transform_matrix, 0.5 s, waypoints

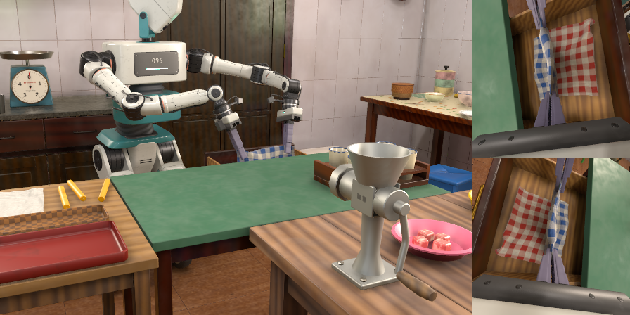R 559 136 751, 33 27 -90, 94 -22 28, 3. L 602 325 752, 22 -26 -94, -94 21 -28, 2. Base. Camera 1995 -968 1240, -77 58 -26, 60 80 1
right matrix: 0.122 0.936 0.331 0.559 0.938 -0.218 0.269 0.136 0.324 0.277 -0.904 0.751; gripper: 0.003
left matrix: -0.270 -0.937 0.222 0.602 -0.943 0.212 -0.255 0.325 0.192 -0.279 -0.941 0.752; gripper: 0.002
base: 0.000 0.000 0.000

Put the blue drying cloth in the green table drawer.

right matrix: 0.179 0.971 0.160 0.486 0.924 -0.222 0.312 0.153 0.338 0.092 -0.937 0.690; gripper: 0.000
left matrix: -0.235 -0.971 0.049 0.529 -0.952 0.219 -0.216 0.341 0.199 -0.098 -0.975 0.690; gripper: 0.000
